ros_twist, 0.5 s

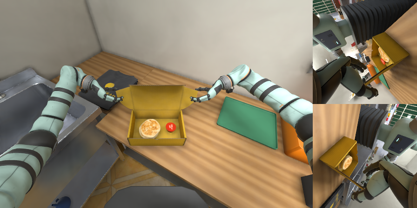R 529 -182 1020, 40 79 -47, -89 46 0, 58, tips 13 4 105, 18 74 106, 3 75 105. L 532 180 1018, 41 -79 -46, 89 46 0, 58, tips 13 -4 104, 18 -75 105, 4 -74 105. Base. Head 0 45. Camera 110 0 1431, 66 0 -75, 0 -100 0

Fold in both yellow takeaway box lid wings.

right_twist: {linear: {x: 0.011, y: 0.019, z: -0.012}, angular: {x: 0.00, y: 0.00, z: 0.00}}
right_gripper: {position: 0.058}
right_thumb: {thumb_x: 0.000, thumb_y: 0.000, thumb_z: 0.000}
right_index: {index_x: 0.000, index_y: 0.000, index_z: 0.000}
right_middle: {middle_x: 0.000, middle_y: 0.000, middle_z: 0.000}
left_twist: {linear: {x: 0.009, y: -0.016, z: -0.009}, angular: {x: 0.00, y: 0.00, z: 0.00}}
left_gripper: {position: 0.058}
left_thumb: {thumb_x: 0.000, thumb_y: 0.000, thumb_z: 0.000}
left_index: {index_x: 0.000, index_y: 0.000, index_z: 0.000}
left_middle: {middle_x: 0.000, middle_y: 0.000, middle_z: 0.000}
cmd_vel: {linear: {x: 0.000, y: 0.000}, angular: {z: 0.000}}
head: {pan: 0.00, tilt: 0.00}
